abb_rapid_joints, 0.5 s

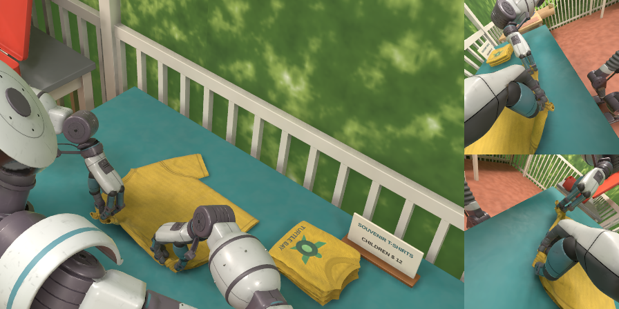R joints 76 53 -70 124 83 -60 -36, 489 -69 20, 0 0 -100, -12 99 0, 30, tips 22 37 151, 30 84 153, 6 91 153. L joints 88 70 -80 129 96 -55 -26, 455 170 74, -18 0 -98, -16 99 3, 0, tips 20 -57 150, 31 -68 154, 6 -64 152. Torso joints 443. Base. Camera -318 -859 1414, 60 45 -66, 65 -76 6
T_ROB_R: MoveAbsJ [76.1,52.9,-70.5,123.8,83.3,-60.0,-36.0], vmax, fine, tool0;
T_ROB_R: g_MoveTo 30.4;
T_ROB_R: Set_thumb [22.2,36.7,150.8];
T_ROB_R: Set_index [29.7,84.3,152.8];
T_ROB_R: Set_middle [6.1,90.6,153.0];
T_ROB_L: MoveAbsJ [88.5,69.7,-80.3,129.3,96.4,-54.5,-26.5], vmax, fine, tool0;
T_ROB_L: g_MoveTo 0.0;
T_ROB_L: Set_thumb [19.7,-56.6,149.8];
T_ROB_L: Set_index [31.0,-68.0,154.2];
T_ROB_L: Set_middle [6.2,-64.2,152.2];
Set_torso [443.4];
Set_base [0.0,0.0,0.0];

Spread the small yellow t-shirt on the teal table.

T_ROB_R: MoveAbsJ [75.9,52.7,-70.6,123.6,83.1,-59.9,-36.0], vmax, fine, tool0;
T_ROB_R: g_MoveTo 25.1;
T_ROB_R: Set_thumb [22.3,36.2,151.9];
T_ROB_R: Set_index [29.7,80.2,153.8];
T_ROB_R: Set_middle [6.1,84.0,153.9];
T_ROB_L: MoveAbsJ [88.5,69.6,-80.3,129.3,96.4,-54.6,-26.4], vmax, fine, tool0;
T_ROB_L: g_MoveTo 0.4;
T_ROB_L: Set_thumb [24.2,-72.0,143.1];
T_ROB_L: Set_index [29.4,-52.5,147.6];
T_ROB_L: Set_middle [6.6,-61.8,150.6];
